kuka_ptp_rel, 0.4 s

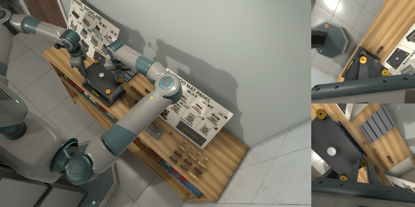R joints 106 21 -105 103 -77 78 45, 566 -46 149, -1 0 -100, 56 -83 0, 24. L joints 94 40 -87 123 -85 93 -157, 499 166 149, 0 1 -100, 86 52 0, 24. Torso joints 631. Base. Camera 74 -467 1141, 42 15 -89, 50 -86 9

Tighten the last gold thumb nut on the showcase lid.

R: PTP_REL {A1 3.30, A2 -0.95, A3 -4.47, A4 0.05, A5 2.62, A6 -4.07, A7 48.05}
R: GRIP(18.4)
L: PTP_REL {A1 1.26, A2 -0.15, A3 -1.51, A4 -0.07, A5 0.28, A6 -0.86, A7 48.25}
L: GRIP(39.2)
SET_torso({t1 -0.8})
